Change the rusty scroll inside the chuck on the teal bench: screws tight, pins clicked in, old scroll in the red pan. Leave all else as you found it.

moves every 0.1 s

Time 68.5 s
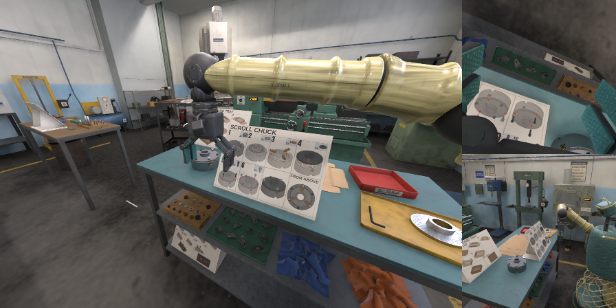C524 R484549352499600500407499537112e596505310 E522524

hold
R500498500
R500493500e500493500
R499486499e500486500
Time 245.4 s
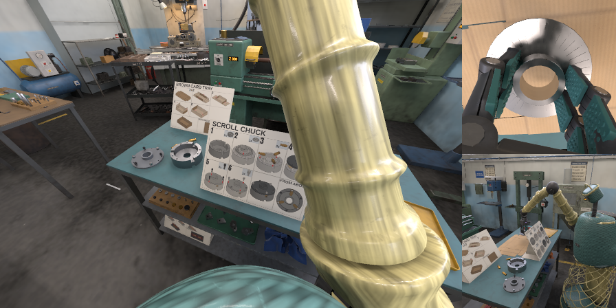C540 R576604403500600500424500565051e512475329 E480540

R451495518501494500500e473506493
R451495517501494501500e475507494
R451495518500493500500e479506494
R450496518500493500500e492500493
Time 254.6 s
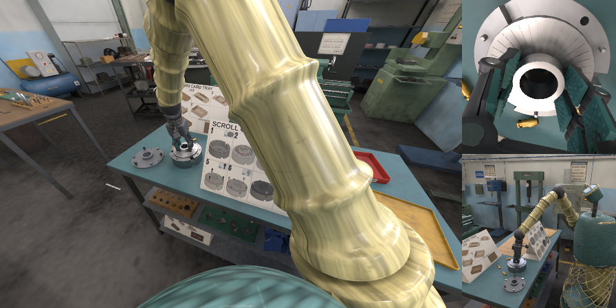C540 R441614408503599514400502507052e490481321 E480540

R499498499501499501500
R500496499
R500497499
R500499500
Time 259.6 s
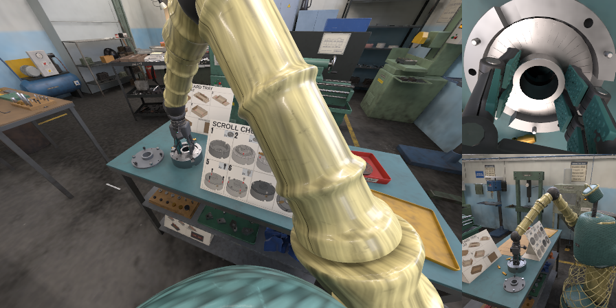C540 R442619408501600502400501506051e495485331 E480540

hold
hold
hold
hold
hold
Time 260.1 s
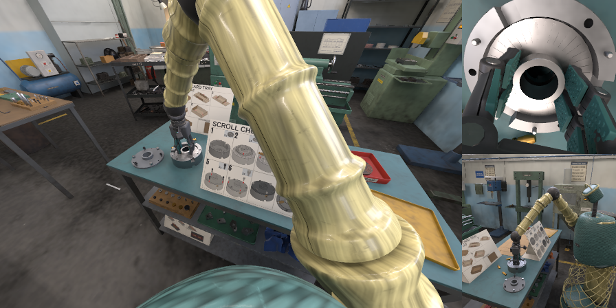C540 R442619408501600502400501506051e495485331 E480540

R500498499
R500500499
R500501499
R500501500
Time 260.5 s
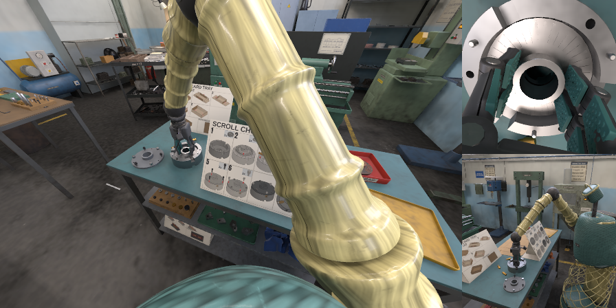C540 R442621408501600502400501506051e494486331 E480540

R500500500
R500499499
hold
hold
hold
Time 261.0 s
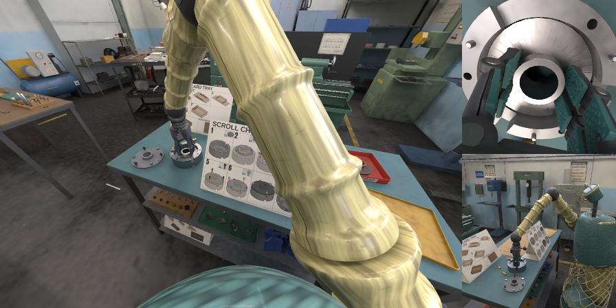C540 R442622408501600502400501506051e494487331 E480540

R500500500500500500519
hold
hold
hold
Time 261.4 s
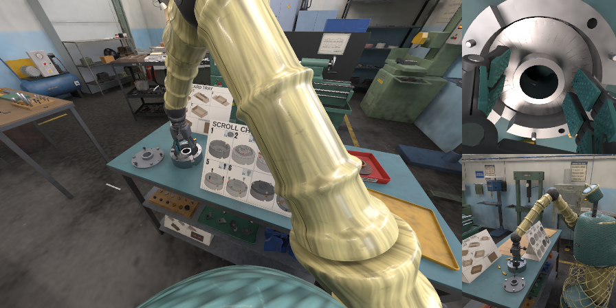C540 R442622408501600502400501506070e494487332 E480540

R501500499
hold
hold
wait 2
R500488499
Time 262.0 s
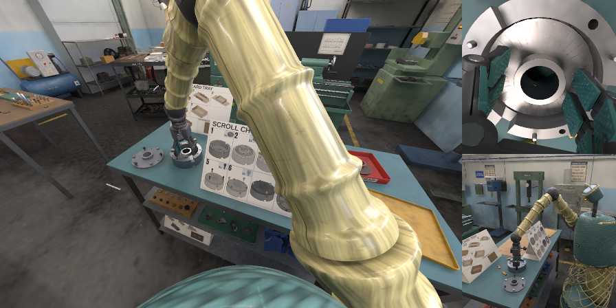C540 R442622408501600502400501506070e494487332 E480540

R499476501499501500466
R499466508496506501500
R498465518491513502500
R497476532484523504500
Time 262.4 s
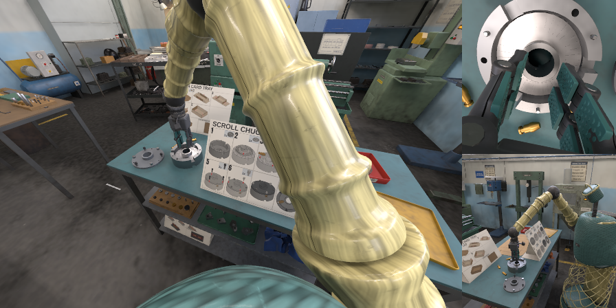C540 R441609412499600496401500515036e498484332 E480540

R496490543479531507500
R496503547478533510500
R496509547479533512500
R496516544482533514500
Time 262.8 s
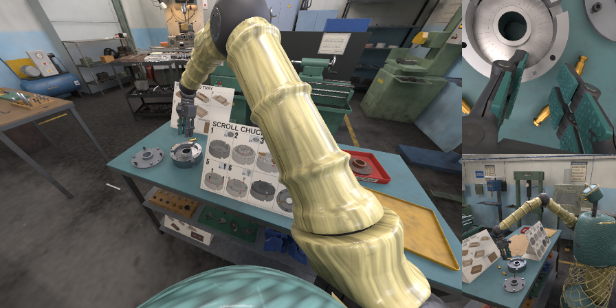C540 R440607428483595473415500553036e506502353 E480540

R496523540485530515500
R497527527491520511500
R498526514496511506500
R498516504499504503500
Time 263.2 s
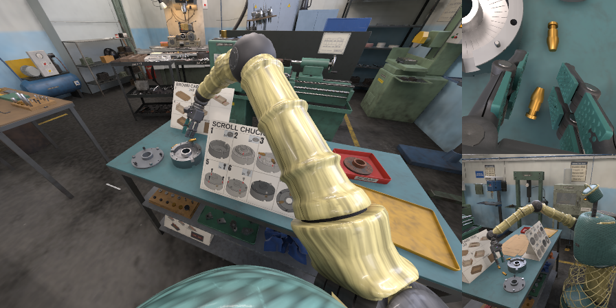C540 R438618442456583466440500580036e514517365 E480540

R499505500
hold
hold
hold
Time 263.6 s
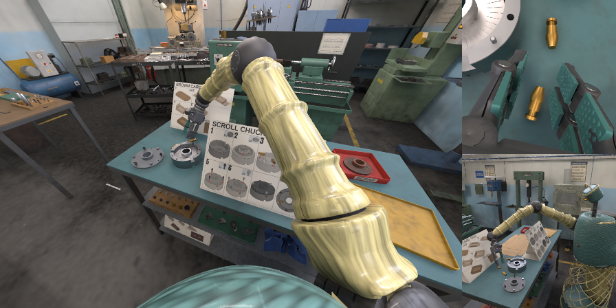C540 R438619443455583467441500580036e515518366 E480540

hold
R499500500
hold
hold
hold
